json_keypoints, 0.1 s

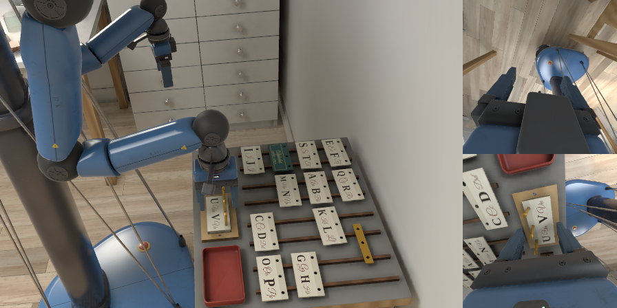R 297 -264 53, -1 0 -100, -97 22 1, 66. L 281 280 90, 0 0 -100, 0 -100 0, 94. Base. Camera 143 -1017 880, 19 73 -66, 95 -29 -5
{"right": {"points": [297.5, -264.0, 173.4, 338.6, -273.6, 53.2, 255.1, -254.4, 53.6]}, "left": {"points": [280.8, 280.0, 210.3, 280.9, 223.1, 90.3, 280.8, 337.1, 90.3]}, "base": [0.0, 0.0, 0.000]}

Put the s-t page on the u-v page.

{"right": {"points": [326.4, -251.5, 198.2, 367.7, -261.0, 78.0, 284.2, -242.0, 78.4]}, "left": {"points": [281.1, 280.0, 210.2, 281.1, 223.0, 90.2, 281.1, 337.0, 90.2]}, "base": [0.1, 0.0, 0.000]}
